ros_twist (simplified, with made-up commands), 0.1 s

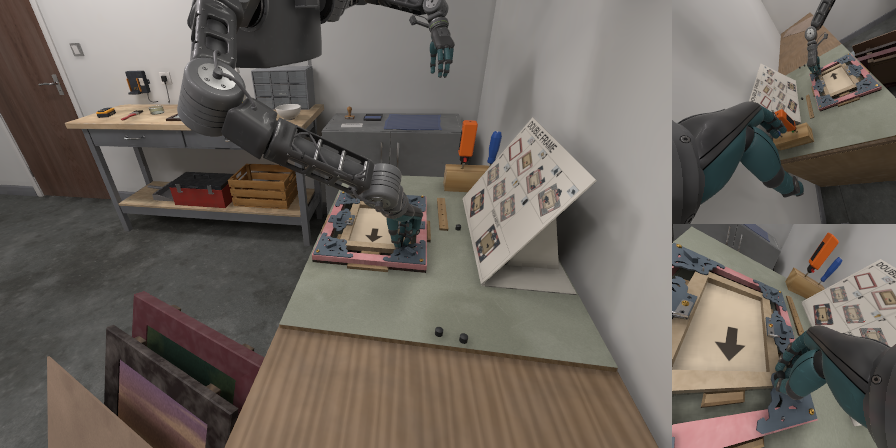R 473 -234 893, 0 0 -100, 25 97 0, 7, tips 15 37 123, 24 61 125, 6 57 125, -10 42 58. L 378 399 1196, 1 0 -100, -57 82 -1, 80, tips 14 0 125, 23 -94 126, 6 -94 125, -10 -40 66. Base. Camera 691 -943 1392, -42 75 -52, 88 47 -5

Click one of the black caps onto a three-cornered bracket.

right_twist: {linear: {x: 0.000, y: 0.000, z: 0.000}, angular: {x: 0.00, y: 0.00, z: 0.00}}
right_gripper: {position: 0.000}
right_thumb: {thumb_x: -0.001, thumb_y: -0.016, thumb_z: 0.002}
right_index: {index_x: 0.004, index_y: 0.017, index_z: 0.004}
right_middle: {middle_x: 0.000, middle_y: 0.000, middle_z: 0.000}
right_ring: {ring_x: 0.000, ring_y: 0.000, ring_z: 0.000}
left_twist: {linear: {x: 0.000, y: 0.000, z: 0.000}, angular: {x: 0.00, y: 0.00, z: 0.00}}
left_gripper: {position: 0.080}
left_thumb: {thumb_x: 0.000, thumb_y: 0.000, thumb_z: 0.000}
left_index: {index_x: 0.000, index_y: 0.000, index_z: 0.000}
left_middle: {middle_x: 0.000, middle_y: 0.000, middle_z: 0.000}
left_ring: {ring_x: 0.000, ring_y: 0.000, ring_z: 0.000}
cmd_vel: {linear: {x: 0.000, y: 0.000}, angular: {z: 0.00}}
